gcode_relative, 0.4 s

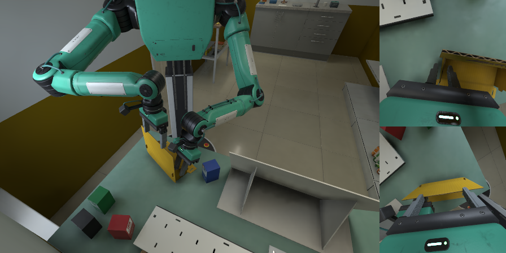R 540 -108 182, 6 -8 -99, -81 -59 0, 100. L 606 -25 56, 22 -30 -93, -81 -59 0, 24. Base. Camera 1039 -8 672, -74 5 -67, 7 100 -1

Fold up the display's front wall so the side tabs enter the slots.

T1 G91 G1 X-0.6 Y0.7 Z-4.0 A0.0 B0.0 C0.0 S100.5
T2 G91 G1 X-55.9 Y17.7 Z23.1 A2.1 B1.7 C-0.1 S4.5
